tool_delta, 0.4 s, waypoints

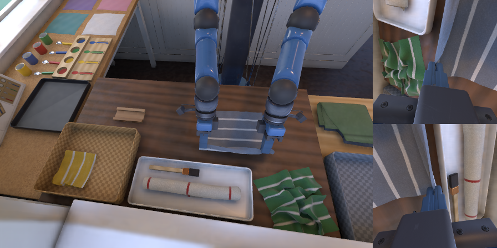R 23 641 267, -5 88 -46, -10 -47 -88, 3. L 246 640 242, -5 88 -46, 10 47 88, 3. Base. Camera 1540, -6 87 49, 100 6 0

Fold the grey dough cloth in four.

R500499500500500500499 L500502499500500500499 B500500500
